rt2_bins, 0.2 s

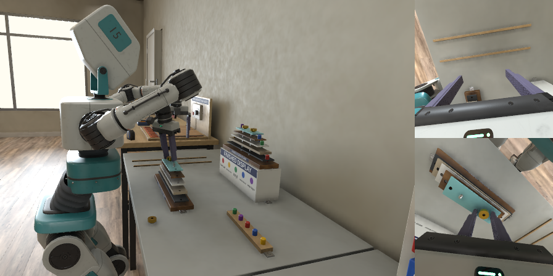R 353 -22 145, 18 9 -98, -42 91 0, 40. L 470 269 178, 0 0 -100, 100 -9 0, 128. Base. Camera -3 -1174 477, 41 89 -20, 91 -41 4

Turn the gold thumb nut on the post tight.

0 128 128 127 121 142 128 175 128 128 128 128 128 128 0 128 128 128
